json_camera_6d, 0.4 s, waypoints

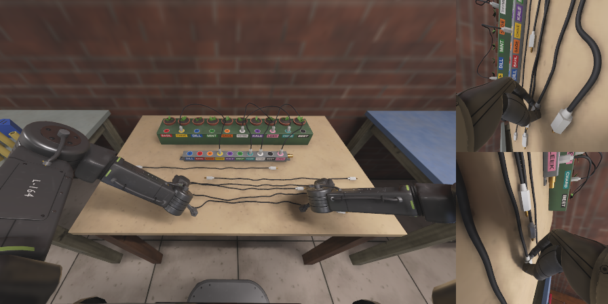R 407 171 656, 71 51 49, 5 -73 68, 2, tips 13 28 104, 13 48 105, 6 37 57, -8 34 51, -18 33 46. L -209 157 668, -56 43 71, -29 70 -65, 1, tips 12 -29 104, 13 -50 106, 6 -37 57, -8 -33 51, -17 -33 46. Base. Camera 1408, 0 -68 -73
{"right": {"position": [0.407, 0.171, 0.656], "rotation": [-0.705, 0.457, 0.543, 0.052, -0.730, 0.682], "gripper": 0.002, "thumb": [0.013, 0.028, 0.104], "index": [0.013, 0.048, 0.105], "middle": [0.006, 0.037, 0.057], "ring": [-0.008, 0.034, 0.051], "little": [-0.018, 0.033, 0.046]}, "left": {"position": [-0.209, 0.157, 0.668], "rotation": [0.774, 0.574, 0.267, -0.292, 0.698, -0.654], "gripper": 0.001, "thumb": [0.012, -0.029, 0.104], "index": [0.013, -0.050, 0.106], "middle": [0.006, -0.037, 0.057], "ring": [-0.008, -0.033, 0.051], "little": [-0.017, -0.033, 0.046]}, "base": [0.000, 0.000, 0.000]}

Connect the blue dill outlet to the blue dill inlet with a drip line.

{"right": {"position": [0.381, 0.128, 0.625], "rotation": [-0.753, 0.381, 0.537, 0.098, -0.742, 0.664], "gripper": 0.000, "thumb": [0.014, 0.039, 0.101], "index": [0.015, 0.038, 0.102], "middle": [0.006, 0.037, 0.054], "ring": [-0.008, 0.035, 0.048], "little": [-0.018, 0.034, 0.043]}, "left": {"position": [-0.203, 0.121, 0.637], "rotation": [0.814, 0.504, 0.287, -0.224, 0.729, -0.647], "gripper": 0.000, "thumb": [0.014, -0.041, 0.100], "index": [0.015, -0.038, 0.102], "middle": [0.006, -0.037, 0.054], "ring": [-0.008, -0.034, 0.048], "little": [-0.018, -0.034, 0.043]}, "base": [0.000, 0.000, 0.000]}
